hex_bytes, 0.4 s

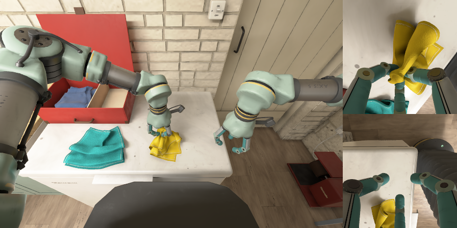R 207 462 275, 0 100 -1, -51 -1 -86, 43, tips 0 -29 147, 25 15 147, -25 15 147. L -45 522 355, 0 100 0, 78 0 -62, 4, tips 0 10 143, 10 -4 143, -8 -5 143. Base. Head 0 48. Camera 600, 0 75 67, 100 0 0

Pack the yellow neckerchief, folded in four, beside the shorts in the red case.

800800800800800800B3A8008008008008008008008008007FC8065958038065A2EAD800800800800800800800800800800800800800800
